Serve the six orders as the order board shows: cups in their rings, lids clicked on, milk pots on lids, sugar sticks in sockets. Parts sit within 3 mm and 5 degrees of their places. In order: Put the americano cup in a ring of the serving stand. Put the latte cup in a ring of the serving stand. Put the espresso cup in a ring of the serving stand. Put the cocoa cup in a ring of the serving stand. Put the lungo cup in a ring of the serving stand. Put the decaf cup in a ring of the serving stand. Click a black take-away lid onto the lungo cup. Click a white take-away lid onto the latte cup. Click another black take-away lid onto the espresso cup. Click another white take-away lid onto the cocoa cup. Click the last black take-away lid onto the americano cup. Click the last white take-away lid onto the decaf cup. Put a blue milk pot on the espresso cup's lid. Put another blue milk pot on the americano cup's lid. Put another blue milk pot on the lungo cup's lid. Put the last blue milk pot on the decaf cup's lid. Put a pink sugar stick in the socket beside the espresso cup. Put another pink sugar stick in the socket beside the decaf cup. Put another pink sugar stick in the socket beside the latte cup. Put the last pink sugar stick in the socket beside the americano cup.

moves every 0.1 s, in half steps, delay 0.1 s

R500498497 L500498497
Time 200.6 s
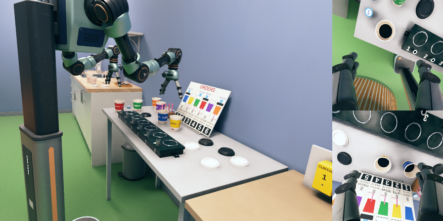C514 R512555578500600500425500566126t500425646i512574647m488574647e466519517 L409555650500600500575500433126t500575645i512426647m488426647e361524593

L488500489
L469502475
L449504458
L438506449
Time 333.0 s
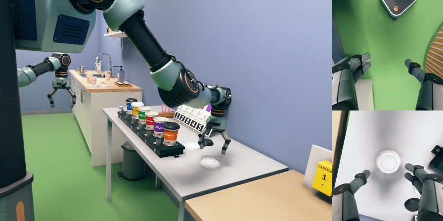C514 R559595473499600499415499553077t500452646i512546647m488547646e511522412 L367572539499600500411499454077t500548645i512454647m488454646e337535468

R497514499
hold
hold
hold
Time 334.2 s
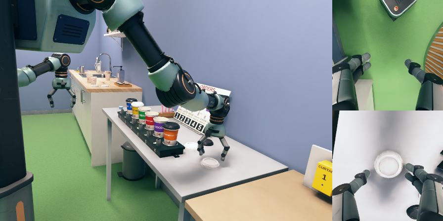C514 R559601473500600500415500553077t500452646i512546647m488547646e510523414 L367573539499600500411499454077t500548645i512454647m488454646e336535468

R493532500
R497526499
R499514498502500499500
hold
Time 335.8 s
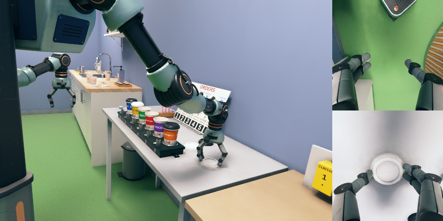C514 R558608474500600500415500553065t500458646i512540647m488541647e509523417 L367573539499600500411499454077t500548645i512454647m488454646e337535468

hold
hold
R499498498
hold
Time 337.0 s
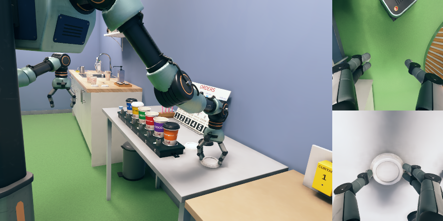C514 R559606474500600500415500553065t500458646i512540647m488541647e509523416 L367573539499600500411499454077t500548645i512454647m488454646e336535468

hold
R497486499
R497472499
R497452499
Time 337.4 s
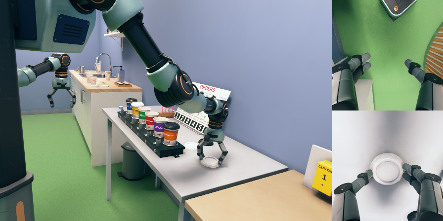C514 R558606474500600500415500553065t500458646i512540647m488541647e509523416 L367573539499600500411499454077t500548645i512454647m488454646e336535468

R496434500
R492416505
R486404511
R476402522
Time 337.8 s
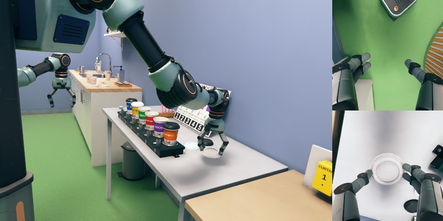C514 R558593474500600500415500553065t500458646i512540647m488541647e511522411 L367573539499600500411499454077t500548645i512454647m488454646e336535468

R469404532
R456416543
R447428554
R436446563
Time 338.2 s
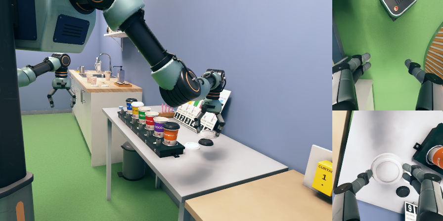C514 R552574481500600500415500553065t500458646i512540647m488541647e513521411 L367573539499600500411499454077t500548645i512454647m488454646e337535468

R430462569
R427478571
R425488575
R425494575
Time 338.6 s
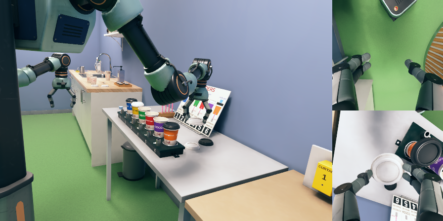C514 R539566495500600500415500553065t500458646i512540647m488541647e504524424 L367573539499600500411499454077t500548645i512454647m488454646e337535468

R426496577
R428498573
R426500574
R428502573
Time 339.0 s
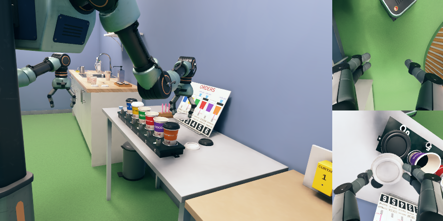C514 R523566511500600500415500553065t500458646i512540647m488541647e492524440 L367573539499600500411499454077t500548645i512454647m488454646e336535468

R430502572
R434502564
R443504556
R460510538
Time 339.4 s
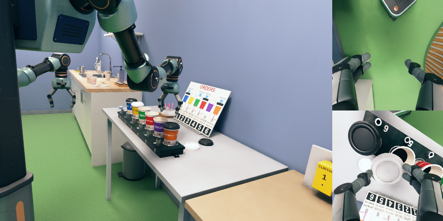C514 R509566526500600500415500553065t500458646i512540647m488541647e481519452 L367573539499600500411499454077t500548645i512454647m488454646e336535468

R476510522
R489508509
hold
hold
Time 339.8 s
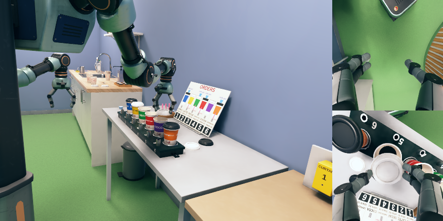C514 R503569532500600500415500553065t500458646i512540647m488541647e477516457 L367573539499600500411500454077t500548645i512454647m488454646e336535468

R500498496
R497498492
R489502479
R480506465
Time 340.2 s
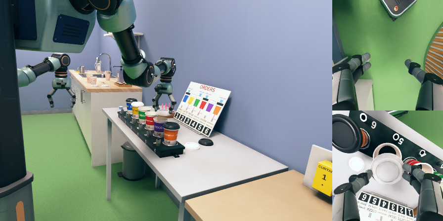C514 R503569532500600500415500553065t500458646i512540647m488541647e477517457 L367573539499600500411500454077t500548645i512454647m488454646e336535468

R483516470
R492522484
R498518494
hold
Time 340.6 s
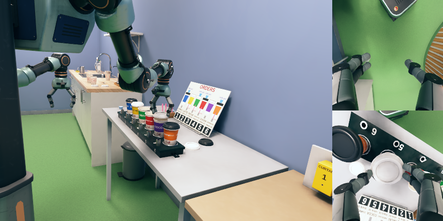C514 R500572527500600500415500553065t500458646i512540647m488541647e474521452 L367573538499600500411500454077t500548645i512454647m488454646e336535468

hold
hold
hold
hold
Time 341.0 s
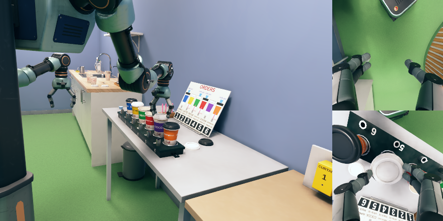C514 R500573527500600500415500553065t500458646i512540647m488541647e474522452 L367573539499600500411500454077t500548645i512454647m488454646e336535468

hold
R502498496
hold
hold
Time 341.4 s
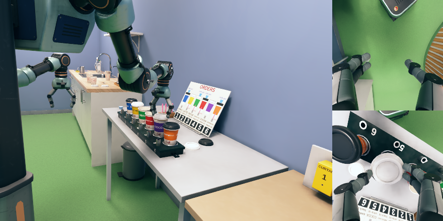C514 R500573527500600500415500553065t500458646i512540647m488541647e474522452 L367573539499600500411500454077t500548645i512454647m488454646e336535468

hold
R497504499
R497510499
R497516499
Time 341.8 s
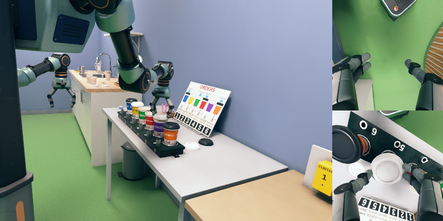C514 R500573527500600500415500553065t500458646i512540647m488541647e474522452 L367573539499600500411500454077t500548645i512454647m488454646e336535468

R499520498
R501524497
R500526496
R500528496
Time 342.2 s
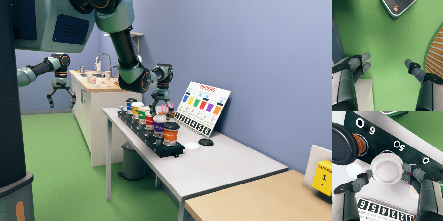C514 R500576528500600500415500553065t500458645i512540647m488540646e474521452 L367573539499600500411500454077t500548645i512454647m488454646e336535468

R500528496498500501500
hold
R501526494 L504500502
hold
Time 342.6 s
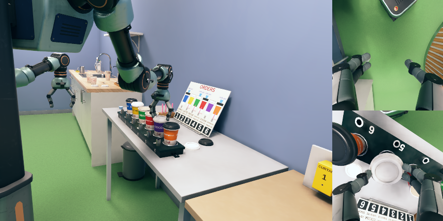C514 R500577528500600501415499553065t500457645i512539646m488540646e475521452 L366573538500600500411500454077t500548645i512454647m488454646e337535468

hold
R501514494
R501504494
R501496494
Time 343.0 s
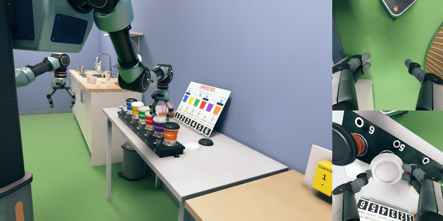C514 R500577528500600501415499553065t500457645i512539646m488540646e475521452 L366573538500600500411500454077t500548645i512454647m488454646e337535468

R500492496
R498492494
hold
R500496496
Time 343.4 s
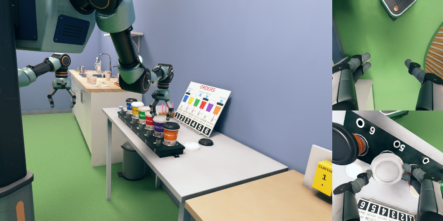C514 R500576528499600500415500553065t500458645i512540647m488541646e474522452 L367573539499600500411499454077t500548645i512454647m488454646e336535468

R499500498
hold
Rt500507500i500495500m500494500
R501500497t500502500i500498500m500498500
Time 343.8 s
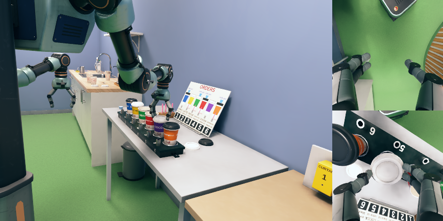C514 R500576527500600500415500553065t500458645i512540647m488541646e474522452 L367573539499600500411500454077t500548645i512454647m488454646e336535468

Rt500499500i500501500m500501500
Rt500498500i500502500m500502500
Rt500497500i500504500m500504500
Rt500496500i500505500m500505500
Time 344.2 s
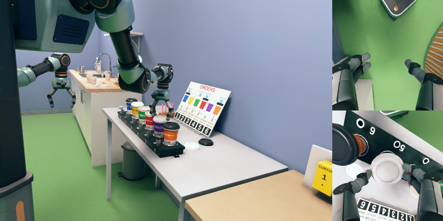C514 R500576527500600500415500553067t500457645i512541647m488541647e474522452 L367573539499600500411500454077t500548645i512454647m488454646e336535468

Rt500496500
hold
Rt500499500
Ri500501500
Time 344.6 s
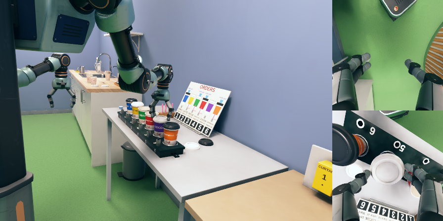C514 R500576527500600500415500553076t500452645i512545647m488546647e474522452 L367573539499600500411500454077t500548645i512454647m488454646e336535468

hold
hold
R504470495500502500500i500501500m500501500
R512446490500504500500
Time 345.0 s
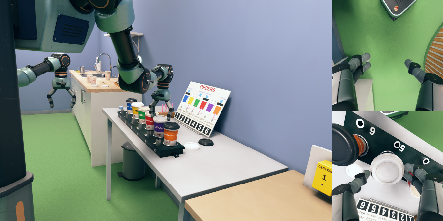C514 R500576527500600500415500553076t500452645i512546647m488546647e474522452 L367573539499600500411500454077t500548645i512454647m488454646e336535468

R534450478500512500500i500501500
R549470466500518500500t500499500
R539488472500514500500
R517496486
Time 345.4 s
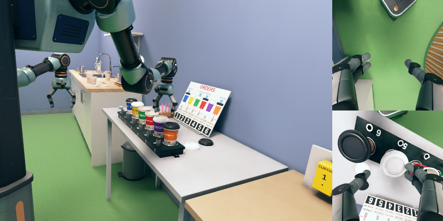C514 R505568524500600500419500559077t500452645i512546647m488546647e478522450 L367573539500600500411500454077t500548645i512454647m488454646e336535468

hold
hold
hold
hold
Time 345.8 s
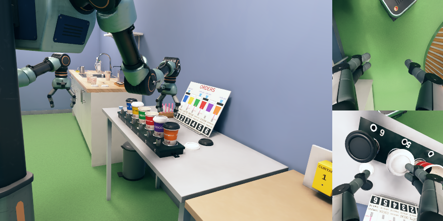C514 R508568522500600500421500561077t500452645i512546647m488546647e480523449 L367573539499600500411499454077t500548645i512454647m488454646e336535468

B503498500
B512493500
B525486500
R507502503 B537480500
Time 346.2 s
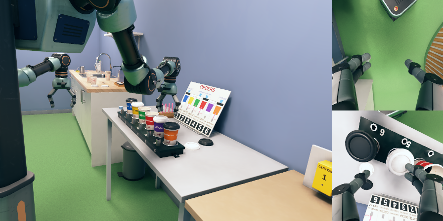C514 R508567523500600500421500561077t500452645i512546647m488546647e481523450 L368573539500600500411500454077t500548645i512454647m488454646e338535469

B547474499
B553470499
B556468499
B552471499
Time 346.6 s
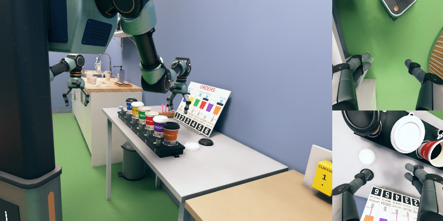C514 R525567536500600500421500561077t500452645i512546647m488547647e497523463 L384573553500600500411500455077t500548645i512454647m488454646e354535483

B546475499
B538479500
B525486500
B512493500
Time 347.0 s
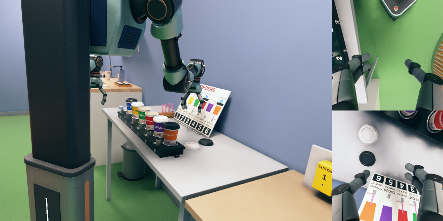C514 R543568551499600500421500561077t500452645i512546647m488547647e514523477 L403573568499600500411499455077t500548645i512454647m488454646e371535497

hold
hold
hold
hold
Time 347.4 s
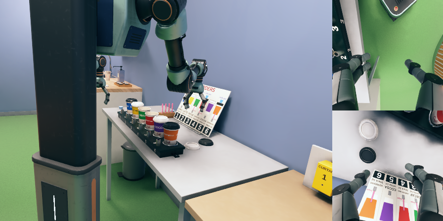C514 R546568553500600500421500561077t500452645i512546647m488547647e517523479 L405573570499600500411499455077t500548645i512454647m488454646e373535499

hold
hold
hold
hold
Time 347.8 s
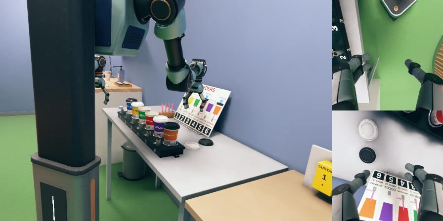C514 R545568553500600500421500561077t500452645i512546647m488547647e517523479 L405573570499600500411499455077t500548645i512454647m488454646e374535499

hold
hold
R523488477
R551480457
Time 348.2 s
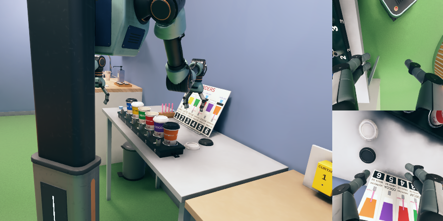C514 R545567553500600500421500561077t500452645i512546647m488547647e517523479 L404573569499600500411500455077t500548645i512454647m488454646e374535499

R572492439
R574516435
R563558442
R543590460
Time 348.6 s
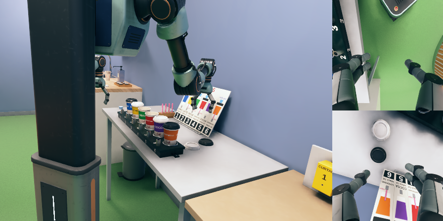C514 R556566544500600500421500561077t500452645i512546647m488547647e526525470 L404573570500600500411500455077t500548645i512454647m488454646e374535499

R524614475
R515618486
R507608493
R502590496
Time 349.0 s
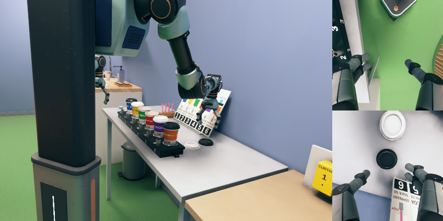C514 R564585536499600500421500561077t500452645i512546647m488547647e529527465 L404573569499600500411499455077t500548645i512454647m488454646e374535499

R501550497
hold
hold
hold
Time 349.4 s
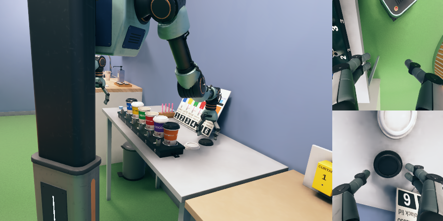C514 R565601536500600500421500561077t500452645i512546647m488547647e528526467 L405573570499600500411500455077t500548645i512454647m488454646e374535499

hold
hold
R498498501
hold
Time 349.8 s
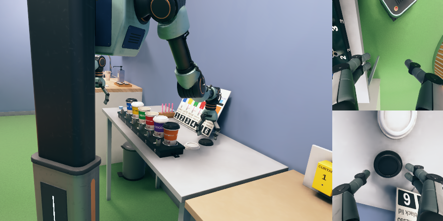C514 R565601536500600500421500561077t500452645i512546647m488547647e528526467 L404573570499600500411499455077t500548645i512454647m488454646e374535499

hold
R499498498
hold
hold
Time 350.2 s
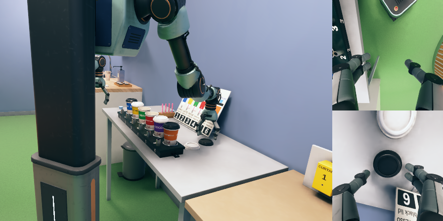C514 R565601536500600500421500561077t500452645i512546647m488547647e528526467 L404573570499600500411499455077t500548645i512454647m488454646e374535499

R498514497
R497528495
R496532493
R498524497
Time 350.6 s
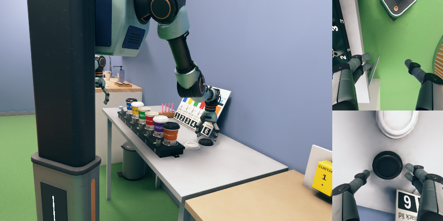C514 R565604536500600500421500561077t500452645i512546647m488547647e528526468 L404573570499600500411500455077t500548645i512454647m488454646e374535499

R499514498
hold
hold
Rt500505500i500496500m500496500
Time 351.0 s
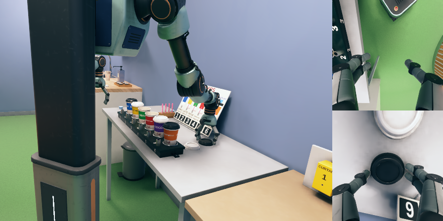C514 R565608536500600500421500561077t500452645i512546647m488547647e528525469 L404573570499600500411500455077t500548645i512454647m488454646e374535499

R499498496t500512500i500488500m500488500
Rt500512500m500488500
Rt500502500i500499500m500499500
Rt500502500i500499500m500499500
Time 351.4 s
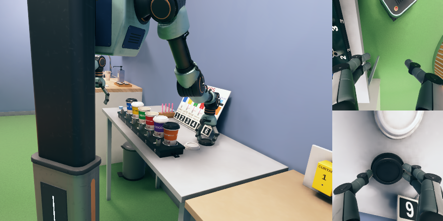C514 R565608536500600500421500561065t500458646i512540647m488540647e528525469 L404573570499600500411500455077t500548645i512454647m488454646e374535499

Rt500506499i500497499m500497499
Rt500505500i500497500m500497500
Rt500506500i500496500m500495500
Ri500495500
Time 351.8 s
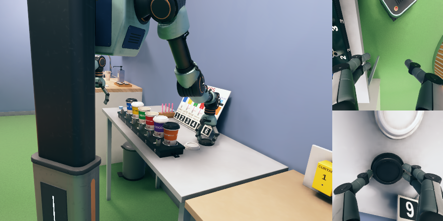C514 R565608536500600500421500561065t500458645i512541647m488541647e528525469 L404573570499600500411499455077t500548645i512454647m488454646e374535499

hold
Rt500506499m500494499
Rt500507499i500494499
R499498498t500508499i500493499m500493499
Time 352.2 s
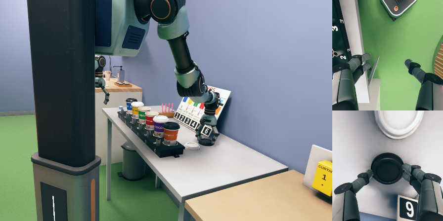C514 R565608536500600500421500561065t500458646i512540647m488541647e528525469 L404573570499600500411500455077t500548645i512454647m488454646e374535499

hold
Rt500509499m500492499
R499496498
R499486498
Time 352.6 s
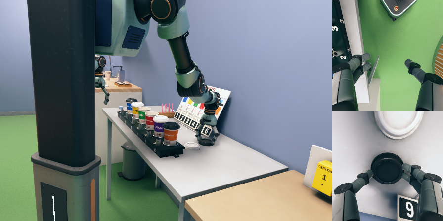C514 R565608536500600500421500561064t500459645i512540647m488541647e528525469 L404573570499600500411500455077t500548645i512454647m488454646e374535499

R499474498
R501454497
R498436497
R497416495
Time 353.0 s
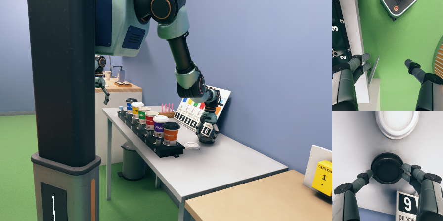C514 R565603536500600500421500561064t500459645i512540647m488540647e528526467 L404573570499600500411499455077t500548645i512454647m488454646e374535499

R494404494
R491398489
R487398487
R478412481
